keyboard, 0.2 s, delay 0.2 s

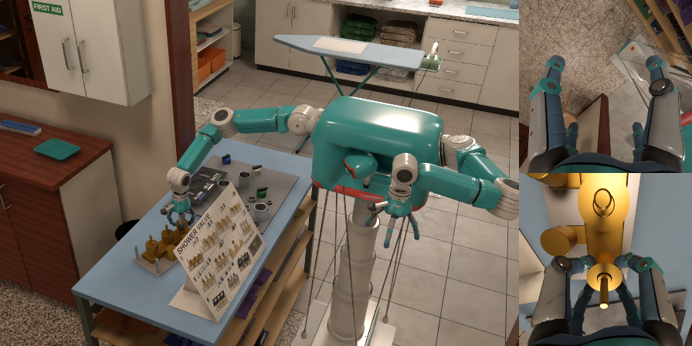R -278 1276 1556, -1 100 -1, -13 1 99, 39, tips 0 -27 123, 26 0 123, 0 25 123, -27 0 123. L 414 958 1155, 0 100 0, -91 0 41, 126, tips 0 73 123, 73 0 123, 0 -73 123, -73 0 123. Base. Camera 1348, 1 55 83, 100 -2 0

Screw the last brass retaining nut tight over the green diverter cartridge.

R> f1 q1 x12 thumb 0 -16 5 index 20 1 8 middle 1 20 8 ring -22 1 8
